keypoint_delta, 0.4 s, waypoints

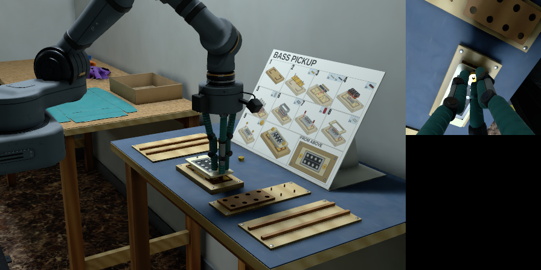R 39 440 1127, 0 100 0, 14 0 -99, 15. Base. Camera 493, 0 31 95, 100 1 0

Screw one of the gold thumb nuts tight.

R500500500507499496492499504 B500500500
